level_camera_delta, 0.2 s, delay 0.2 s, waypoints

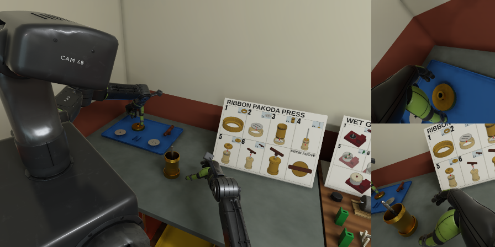R 74 588 660, -64 58 51, 62 0 78, 82, tips 16 -2 125, 23 95 125, 6 96 125, -10 40 66, -22 39 60. L -226 611 1074, -1 100 -1, 59 0 -81, 84, tips 15 3 125, 24 -96 125, 6 -96 125, -10 -40 66, -21 -39 59. Base. Camera 669, 3 50 87, 100 -5 0

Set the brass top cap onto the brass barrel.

R500500500500500500501t500499500i500501500m500500500r500501498l500500500 L500502500500501500500t500500500i500501500m500500500r500500500l500500499 B500500500
